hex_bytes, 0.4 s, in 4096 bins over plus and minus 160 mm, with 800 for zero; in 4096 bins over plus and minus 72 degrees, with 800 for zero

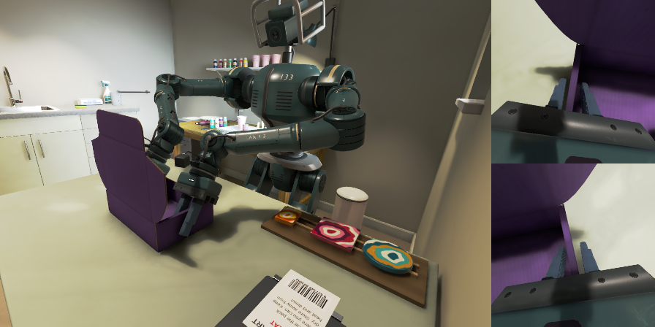R -310 312 593, -46 80 -38, -75 -12 65, 28. L -134 310 443, -31 79 -52, -75 12 64, 28. Base. Camera 342, 1 32 95, 100 -4 0

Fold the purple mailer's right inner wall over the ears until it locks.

9708964CB8A27FE8ED94F8FA7774EE7B77E070461D800800800
